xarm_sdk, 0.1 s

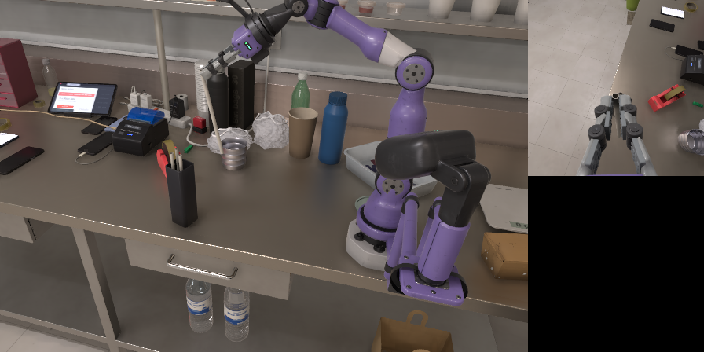R 399 36 406, 76 19 -62, 30 -95 8, 7. Camera 118 734 641, 19 -82 -54, -97 -24 3
arm.set_servo_cartesian([399.0, 36.2, 406.4, 172.2, -51.4, 23.6])
arm.set_gripper_position(72)

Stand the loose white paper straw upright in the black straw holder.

arm.set_servo_cartesian([434.6, 26.5, 416.5, 176.4, -59.1, 18.0])
arm.set_gripper_position(63)
